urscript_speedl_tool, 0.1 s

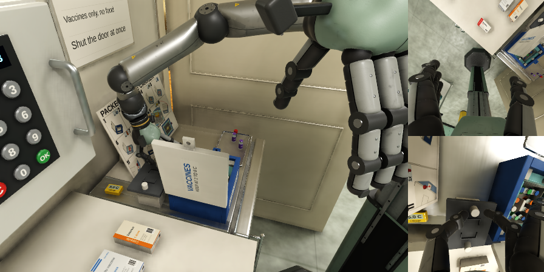R -158 544 644, 24 97 1, 97 -24 1, 28, tips 0 -24 145, 23 101 131, 0 22 147, -23 103 129. L 127 139 219, 0 100 0, -31 0 95, 126, tips 0 76 145, 23 -74 147, 0 -74 147, -23 -74 147. Base. Camera 665, 0 57 82, 100 -1 0

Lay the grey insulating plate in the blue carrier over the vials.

speedl(in_tool([-0.002, -0.003, 0.018, 0.00, 0.00, 0.00]), a=5) # right
rq_move(215) # right
set_thumb([0.000, 0.030, 0.000]) # right
set_index([0.000, 0.000, 0.000]) # right
set_middle([0.000, -0.040, 0.000]) # right
set_ring([0.000, 0.000, 0.000]) # right
speedl(in_tool([0.000, 0.000, 0.000, 0.00, 0.00, 0.00]), a=5) # left
rq_move(0) # left
set_thumb([0.000, 0.000, 0.000]) # left
set_index([0.000, 0.000, 0.000]) # left
set_middle([0.000, 0.000, 0.000]) # left
set_ring([0.000, 0.000, 0.000]) # left
set_base([0.000, 0.000, 0.00])
